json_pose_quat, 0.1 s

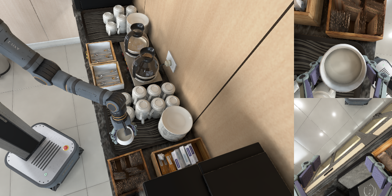R 641 -217 260, 0 0 -100, 0 100 0, 106. L 652 231 81, 31 -22 -93, -59 -80 -1, 87. Camera 799 -9 943, -15 49 -86, 89 45 10
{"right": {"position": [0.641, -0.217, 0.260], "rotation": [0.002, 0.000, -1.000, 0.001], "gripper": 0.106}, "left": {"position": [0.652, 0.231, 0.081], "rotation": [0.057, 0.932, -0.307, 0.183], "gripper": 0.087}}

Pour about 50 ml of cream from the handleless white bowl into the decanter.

{"right": {"rotation": [0.001, 0.000, -1.000, 0.001]}, "left": {"position": [0.646, 0.254, 0.149], "rotation": [0.055, 0.936, -0.295, 0.183], "gripper": 0.074}}
